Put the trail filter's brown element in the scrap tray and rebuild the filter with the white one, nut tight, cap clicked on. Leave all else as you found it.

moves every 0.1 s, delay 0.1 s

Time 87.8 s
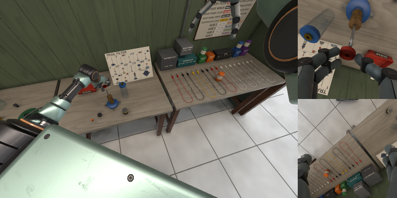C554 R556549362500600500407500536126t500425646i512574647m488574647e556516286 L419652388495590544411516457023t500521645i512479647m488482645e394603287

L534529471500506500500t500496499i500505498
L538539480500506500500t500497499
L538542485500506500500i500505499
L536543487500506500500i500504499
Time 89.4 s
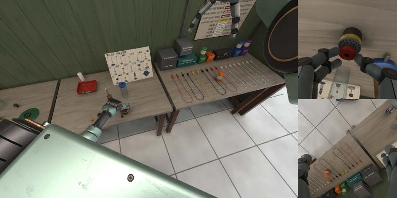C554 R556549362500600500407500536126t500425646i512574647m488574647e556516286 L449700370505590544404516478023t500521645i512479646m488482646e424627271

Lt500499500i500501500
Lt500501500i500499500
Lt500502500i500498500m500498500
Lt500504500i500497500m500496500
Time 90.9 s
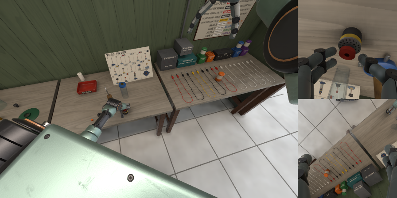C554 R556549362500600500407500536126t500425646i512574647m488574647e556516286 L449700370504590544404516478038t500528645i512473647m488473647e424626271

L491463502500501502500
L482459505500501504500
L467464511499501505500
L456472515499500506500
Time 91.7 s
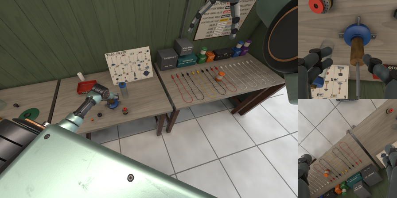C554 R556549362500600500407500536126t500425646i512574647m488574647e557516286 L426677379496591542402505479053t500536645i512465647m488465647e405615279

L488520524500500504500
L498528508
L501525499
L501516497
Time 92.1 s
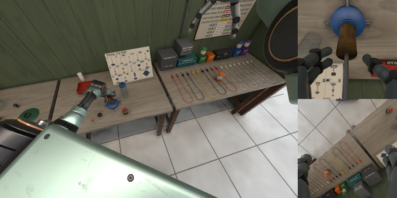C554 R556549362500600500407500536126t500425646i512574647m488574647e556516286 L418684390491591541402500479053t500536645i512465647m488465647e412616288

L501506498
hold
hold
hold
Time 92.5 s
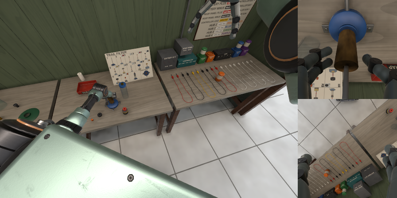C554 R556548362500600500407500536126t500425646i512574647m488574647e556516286 L418689390491591541402500479053t500536645i512465647m488465647e414617288

hold
hold
Lt500492500i500508500m500508500
Lt500488500i500512500m500512500
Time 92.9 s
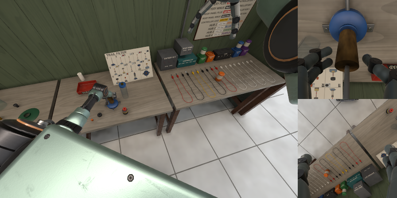C554 R556549362500600500407500536126t500425646i512574647m488574647e556516286 L418689390491591541402500479053t500536645i512465647m488466647e414617288

Lt500488500i500512500m500512500
Lt500492500
Lt500497499i500503499m500502499
Lt500491497i500507498m500506498
Lt500485494i500511496m500510496
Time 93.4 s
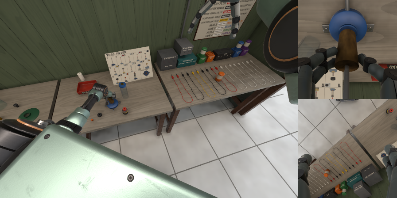C554 R556549362500600500407500536126t500425646i512574647m488574647e556516286 L418689390491591541402500479034t500526646i512475647m488475647e414617288

Lt500486495m500510497
L500490499t500485495i500513496m500511497
L500474499
L500459498
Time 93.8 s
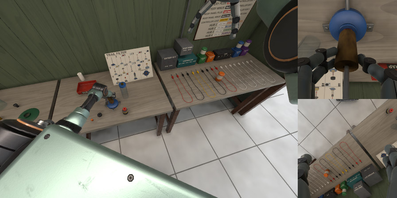C554 R556549362500600500407500536126t500425646i512574647m488574647e556516286 L418687390491591541402500479032t500525645i512475646m488476646e414617288

L501453498m500511497
L501450498
L501449499
L501448499
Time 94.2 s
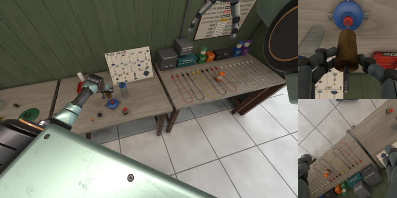C554 R556549362500600500407500536126t500425646i512574647m488574647e556516286 L418668390491590542402500479032t500525645i512475646m488476646e405612287

L501449498
L500450498
L500450499
L502453491
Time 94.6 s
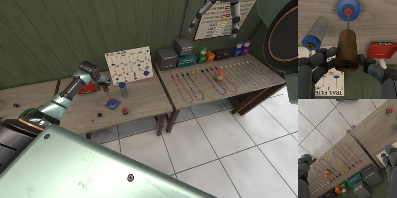C554 R556549362500600500407500536126t500425646i512574647m488574647e556516286 L418647390491590542402500479032t500525645i512475646m488476646e397604290

L505460477
L506471466
L506484463
L506493470
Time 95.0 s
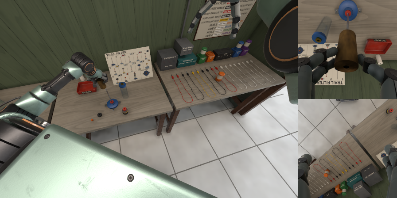C554 R556549362500600500407500536126t500425646i512574647m488574647e556516286 L420633381491590542402499479032t500525645i512475646m488476646e385590289

L504497483
hold
hold
hold
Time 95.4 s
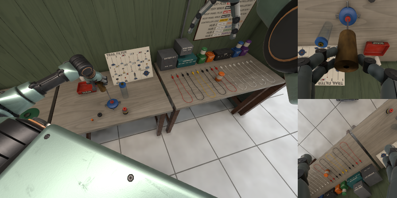C554 R556549362500600500407500536126t500425646i512574647m488574647e557516286 L422632375491590542402500479032t500525645i512475646m488476646e378579288

B501502500
B504507502
B509514504
B515522506
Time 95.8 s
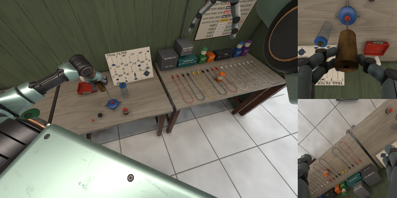C554 R556548362500600500407500536126t500425646i512574647m488574647e556516286 L421632376491590542402500479032t500525645i512475646m488476646e378579288

B520530507
B524537509
B528544511
B532549513
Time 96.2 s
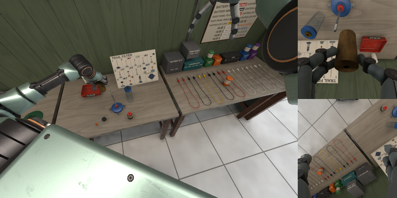C554 R556549362500600500407500536126t500425646i512574647m488574647e558516284 L421632376491591542402500479032t500525645i512475646m488476646e380580286

B533552513
B536557515
B537559515
B539561516
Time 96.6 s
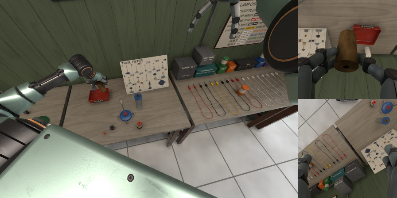C554 R556549362500600500407500536126t500425646i512574647m488574647e559516283 L421632375491591542402500479032t500525645i512475646m488476646e380579286

B538560515
B539561515
B538560515
B537557515
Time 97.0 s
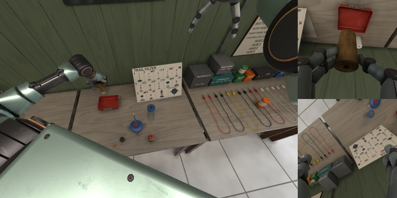C554 R556549362500600500407500536126t500425646i512574647m488574647e559516282 L422632375491591541402500479032t500525645i512475646m488476646e381579285

B534553514
B531549512
B528544511
B524537509
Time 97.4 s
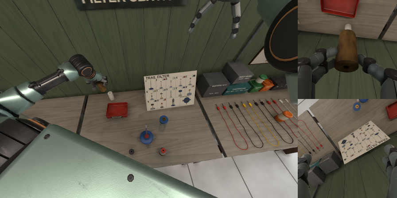C554 R557549362500600500407500536126t500425646i512574647m488574647e559516283 L422632375491591541402500479032t500525645i512475646m488476646e380578285

B519530508
B514523506
B510515504
B505507502
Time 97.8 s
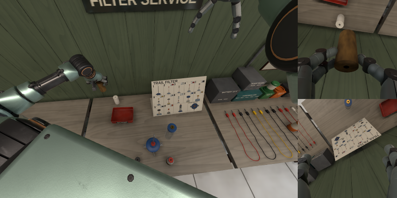C554 R557548362500600499407500536126t500425646i512574647m488574647e558515284 L422632374491591541402500479032t500525645i512475646m488476646e380578286

hold
hold
hold
hold
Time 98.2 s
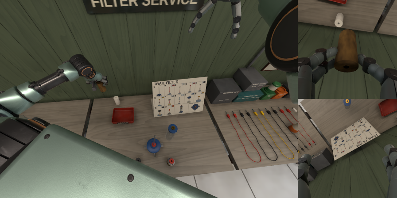C554 R557548362500600500407500536126t500425646i512574647m488574647e556515286 L422632375491591542402500479032t500525645i512475646m488476646e378579288

hold
hold
hold
hold
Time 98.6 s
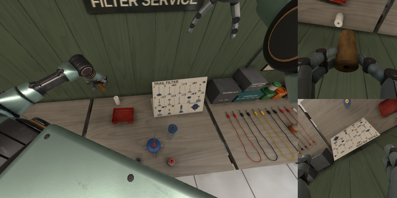C554 R556549362500600500407500536126t500425646i512574647m488574647e557516286 L422632375491591541402500479032t500525645i512475646m488476646e379579287

hold
hold
L505493493500502500500
L511493489500504500500
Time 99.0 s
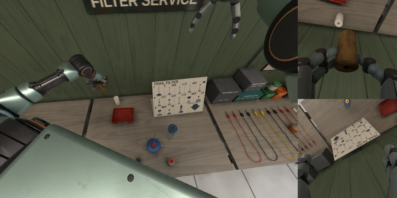C554 R556548362500600500407500536126t500425646i512574647m488574647e556516286 L422632375491591541402500479032t500525645i512475646m488476646e378579288

L517509484500504500500
L521529481500504499500
L524541479500504499500
L525542479500504500500
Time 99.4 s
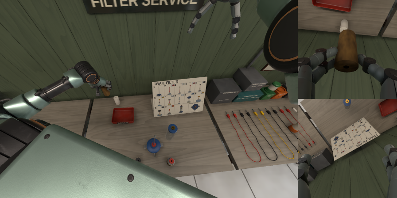C554 R556549362500600500407500536126t500425646i512574647m488574647e557516286 L429639369494591542401500486032t500525645i512475646m488476646e380585285

L525542478500504500500
L524543479500504500500
L521543481500503500500
L520545483500503500500
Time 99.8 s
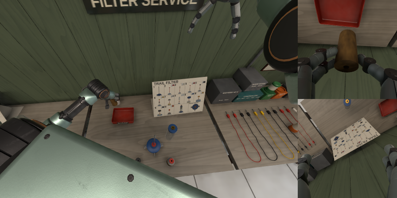C554 R556549362500600500407500536126t500425646i512574647m488574647e556516286 L439658361497591542400501491032t500525645i512475646m488476646e394609273

L516546486500504500500
L512548489500504500500
L507540493500503500500
L503530496500503500500
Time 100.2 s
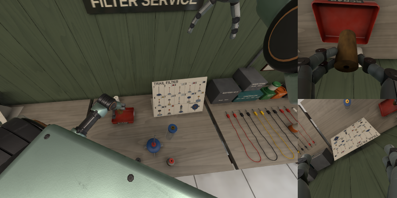C554 R556549362500600500407500536126t500425646i512574647m488574647e556516286 L445678356499591541400501496032t500525645i512475646m488476646e409621262

L501516498
hold
hold
hold
hold
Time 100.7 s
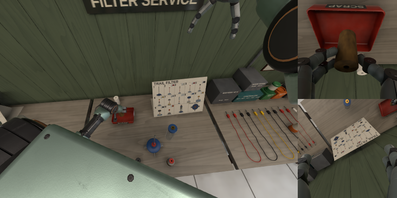C554 R556549362500600500407500536126t500425646i512574647m488574647e556516286 L446684356500591541400501498032t500525645i512475646m488476646e413623259

L500510499
L500521499
L501526498
L501522499
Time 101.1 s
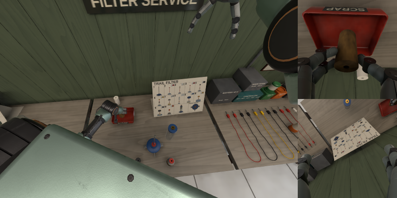C554 R556549362500600500407500536126t500425646i512574647m488574647e556516286 L446690356500591541400501498032t500525645i512475646m488476646e415624259

L501518498
L500513498
hold
L500501498
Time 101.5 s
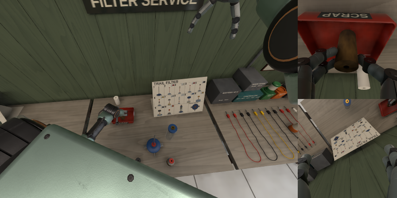C554 R556549362500600500407500536126t500425646i512574647m488574647e556516286 L445698356500591541400501498032t500525645i512475646m488476646e418626259

hold
hold
Lt500493498i500507498m500506499
Lt500501500i500501500m500501500
Lt500502500i500498500m500499500
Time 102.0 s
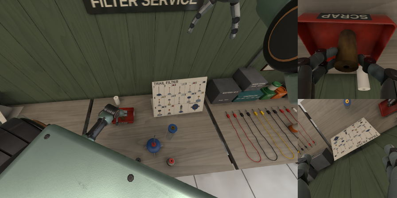C554 R556549362500600500407500536126t500425646i512574647m488574647e556516286 L446698356500591541400501498033t500525645i512475646m488476646e418626259

Lt500502500i500497500m500497500
Lt500503500i500496500m500496500
Lt500506500i500493500m500493500
L501499499t500506500m500493500
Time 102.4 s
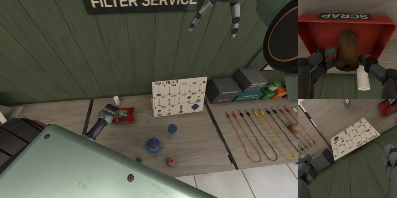C554 R556549362500600500407500536126t500425646i512574647m488574647e556516286 L446698356500591541400501498039t500529645i512472647m488473646e418626259

hold
hold
L500499499
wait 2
L500479499t500502500i500498500m500498500
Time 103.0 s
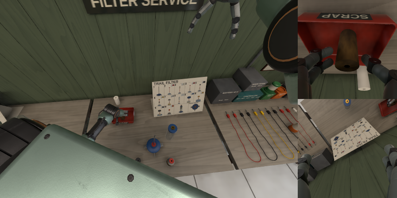C554 R556549362500600500407500536126t500425646i512574647m488574647e556516286 L446698356500591541400501498050t500534645i512467646m488467646e419626259

L499460500
L494456506500498500500
L488465515500496500500
L481482529500496500500
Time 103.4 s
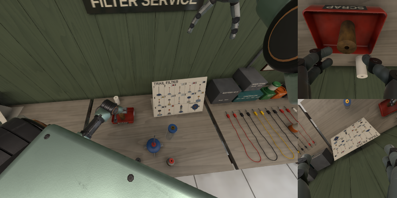C554 R556549362500600500407500536126t500425646i512574647m488574647e556516286 L444686357499591541400501497053t500535645i512465646m488465646e413623260

L476498538500497500500
L476506543501497500500
L479507545501496501500
L483507545501496501500
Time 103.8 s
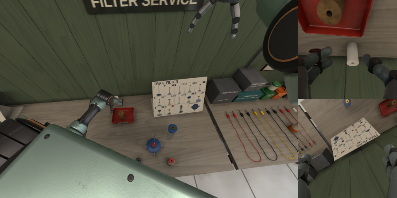C554 R556549362500600500407500536126t500425646i512574647m488574647e556516286 L435683372497591542400501492053t500536645i512465646m488465646e410620273

L487508544501497500500
L491507537501497500500
L495505527
L498503515500499501500
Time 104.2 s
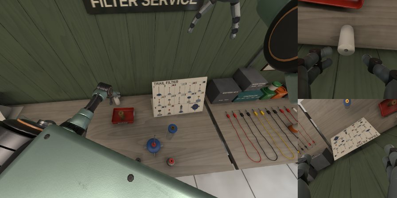C554 R556549362500600500407500536126t500425646i512574647m488574647e556516286 L429686390495591542401501487053t500536645i512465646m488465646e418618288

hold
hold
hold
hold
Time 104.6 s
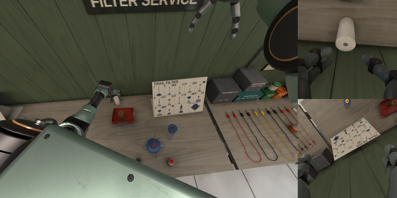C554 R556549362500600500407500536126t500425646i512574647m488574647e556516286 L428688394494591541401500486053t500536645i512465646m488465646e421618292

L503499495
L505503492501500500500
L504518493
L501532497
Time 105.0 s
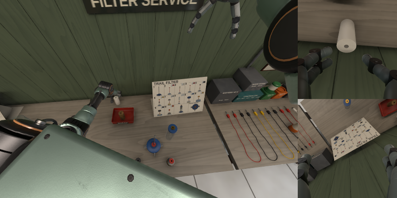C554 R556549362500600500407500536126t500425646i512574647m488574647e556516286 L429688393494591542401500486053t500536645i512465646m488465646e421618291

L501528499
L501516499
L500506498
hold
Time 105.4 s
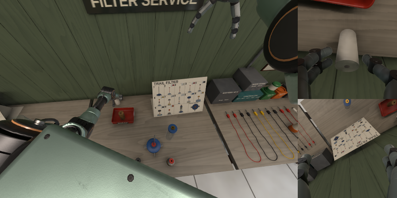C554 R556549362500600500407500536126t500425646i512574647m488574647e556516286 L429699393494590542401500486053t500536645i512465646m488465646e425619293

L500498498
hold
hold
hold
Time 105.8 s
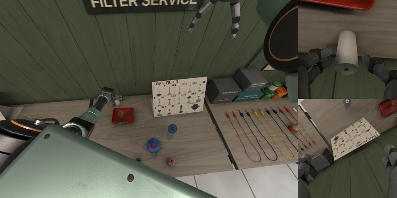C554 R556548362500600500407500536126t500425646i512574647m488574647e556516286 L429700392494590542401500486053t500536645i512465646m488465646e426619293

Lt500492500i500508500m500508500
Lt500489500i500512500m500512500
Lt500489500i500512500m500512500
Lt500492500
Lt500497499i500502499m500502499
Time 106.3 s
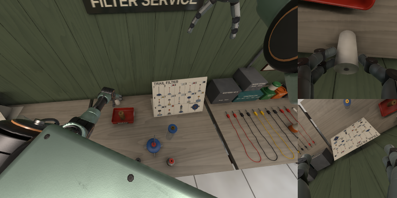C554 R556549362500600500407500536126t500425646i512574647m488574647e556516286 L429700392494590542401500486035t500527645i512474647m488474646e426619293

Lt500493497i500505498m500505498
Lt500488496i500509497m500508497
hold
L501490499t500488497i500510498m500509498
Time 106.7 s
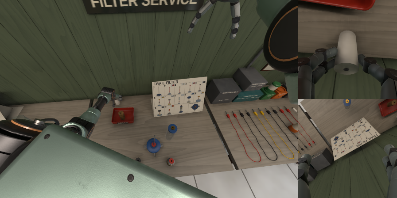C554 R556549362500600500407500536126t500425646i512574647m488574647e556516286 L429700392494590542401500486032t500525645i512475646m488476646e426619293

L501475499
L500460499
L500453498
L500451498
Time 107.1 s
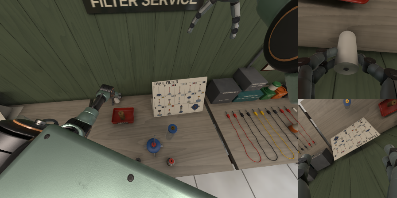C554 R556549362500600500407500536126t500425646i512574647m488574647e556516286 L429691392494590542401500486032t500524645i512476646m488476646e422619290

L500449499
L500450499
L501451499
L501450499
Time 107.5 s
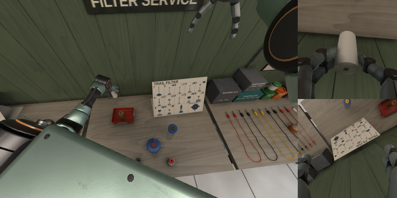C554 R556549362500600500407500536126t500425646i512574647m488574647e556516286 L429671392494590543401500486032t500524645i512476647m488476646e414616290

L501449499
L500450499
L500450499
L500454498
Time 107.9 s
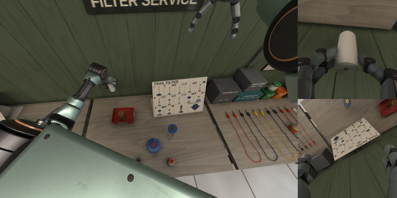C554 R556549362500600500407500536126t500425646i512574647m488574647e556516286 L429651392494590543401500486032t500524645i512476647m488476646e407610293

L501459498
L501471498
hold
L500496499
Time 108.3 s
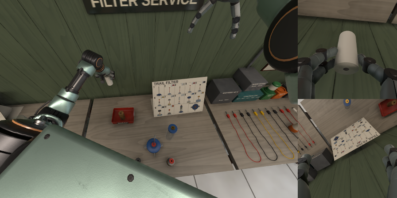C554 R556549362500600500407500536126t500425646i512574647m488574647e556516286 L429635392494590542401500486032t500524645i512476647m488476646e403604297

hold
hold
B499498500
B496493498
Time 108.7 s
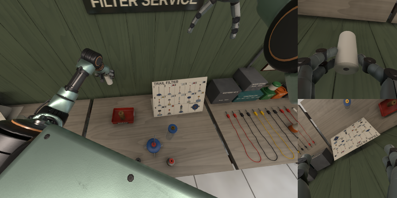C554 R556549362500600500407500536126t500425646i512574647m488574647e556516286 L429634392494590542401500486032t500524645i512476647m488476646e403604297

B491486496
B485478494
B479469492
B475463490
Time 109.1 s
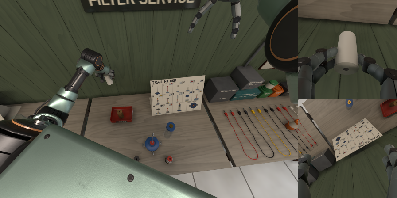C554 R557549362500600499407501536126t500425646i512574647m488574647e558515284 L430635391495591542401500486032t500524645i512476647m488476646e404604295

B472457488
L501497497 B468451487
B465447486
B463444485
